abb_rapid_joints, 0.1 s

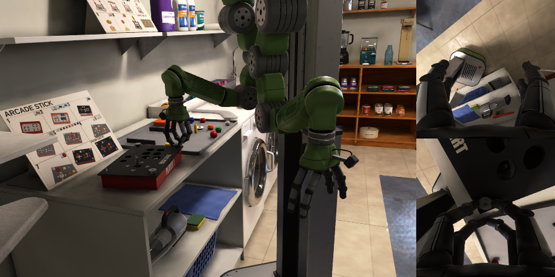R joints -6 -33 41 108 112 157 166, 336 -168 71, 0 0 -100, 68 -74 0, 19, tips 18 -17 146, 18 17 146, -18 6 142, -18 -5 142. L joints 89 -35 39 113 109 160 -137, 85 439 75, 0 0 -100, 92 39 0, 126, tips 18 74 147, 18 -74 147, -18 -74 147, -18 74 147. Torso joints 797. Base. Camera 498 1123 477, -20 -93 -29, -97 23 -5
T_ROB_R: MoveAbsJ [-6.4,-33.1,41.2,108.1,112.3,157.0,166.0], vmax, fine, tool0;
T_ROB_R: g_MoveTo 18.6;
T_ROB_R: Set_thumb [18.3,-17.1,146.0];
T_ROB_R: Set_index [18.4,17.4,145.8];
T_ROB_R: Set_middle [-18.4,5.6,142.1];
T_ROB_R: Set_ring [-18.4,-5.4,142.1];
T_ROB_L: MoveAbsJ [88.9,-34.6,38.9,112.8,109.1,160.3,-137.1], vmax, fine, tool0;
T_ROB_L: g_MoveTo 126.1;
T_ROB_L: Set_thumb [18.4,74.0,146.6];
T_ROB_L: Set_index [18.4,-74.0,146.6];
T_ROB_L: Set_middle [-18.4,-74.0,146.5];
T_ROB_L: Set_ring [-18.4,74.1,146.5];
Set_torso [796.9];
Set_base [0.0,0.0,0.0];

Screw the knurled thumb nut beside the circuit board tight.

T_ROB_R: MoveAbsJ [-5.9,-33.8,43.1,106.6,113.1,156.1,159.2], vmax, fine, tool0;
T_ROB_R: g_MoveTo 19.3;
T_ROB_R: Set_thumb [18.3,-18.3,146.1];
T_ROB_R: Set_index [18.4,18.4,145.8];
T_ROB_R: Set_middle [-18.4,6.7,142.1];
T_ROB_R: Set_ring [-18.4,-6.5,142.1];
Set_base [0.1,-0.1,0.0];
